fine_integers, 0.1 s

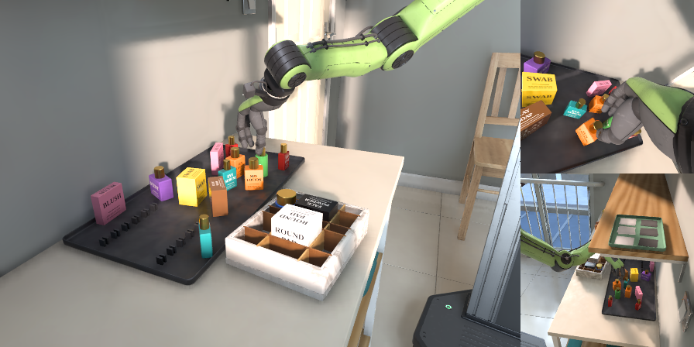R 417 -616 892, -4 -3 -100, -41 -91 4, 32, tips 15 23 124, 24 70 125, 6 70 125, -10 40 66. Base. Camera 1075 -138 1189, -75 -52 -41, -57 82 -1
41718,-61560,89155,30324,-6533,-483,3206,1541,2314,12433,2388,6991,12542,616,7048,12503,-987,4012,6644,0,0,0

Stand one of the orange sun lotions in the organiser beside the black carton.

41662,-61562,89188,30295,-6540,-501,3220,1546,2268,12441,2311,6954,12495,617,6964,12501,-986,4014,6669,4,0,-5
